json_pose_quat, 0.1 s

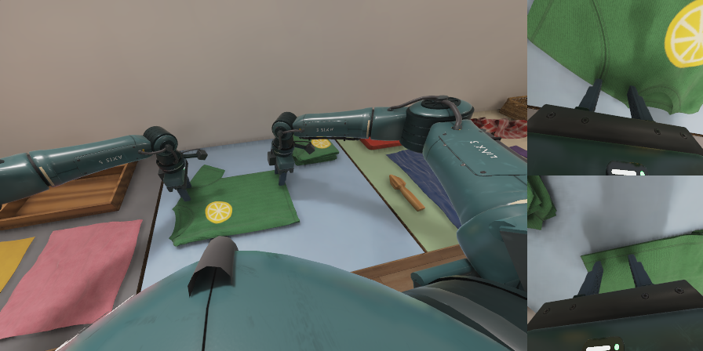R 509 -162 30, 0 1 -100, -100 0 0, 46. L 511 161 29, 0 0 -100, -100 -1 0, 46. Base. Head -12 48. Camera 106 -16 507, 65 -14 -74, -21 -98 0
{"right": {"position": [0.509, -0.162, 0.030], "rotation": [0.003, -0.707, 0.707, 0.005], "gripper": 0.046}, "left": {"position": [0.511, 0.161, 0.029], "rotation": [0.002, -0.711, 0.703, 0.002], "gripper": 0.046}, "base": [0.000, 0.000, 0.000], "head": [-0.210, 0.839]}

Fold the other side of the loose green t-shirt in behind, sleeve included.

{"right": {"position": [0.509, -0.162, 0.027]}, "left": {"position": [0.511, 0.161, 0.026]}}
